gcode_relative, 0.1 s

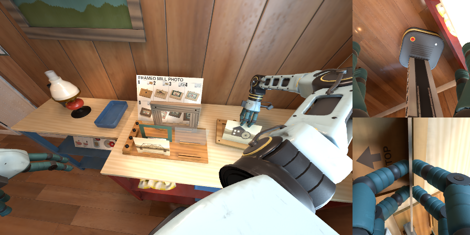R 231 -603 127, -26 34 -90, -55 71 43, 0, tips 19 -7 130, 19 6 131, -19 6 131, -19 -7 131. L 413 198 268, 0 0 -100, 22 -98 0, 112, tips 19 66 131, 19 -66 131, -19 -66 131, -19 66 131. Base. Head -36 46. Camera 117 -49 619, 55 -41 -73, -59 -81 0

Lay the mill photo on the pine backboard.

T1 G91 G1 X1.0 Y-1.5 Z-2.7 A-0.7 B-0.5 C0.1 S0.0
T1 M100 (thumb) 0.0 -4.6 1.6
T1 M100 (index) 0.0 7.5 3.0
T1 M100 (middle) 0.0 7.5 3.5
T1 M100 (ring) 0.0 -8.0 3.5
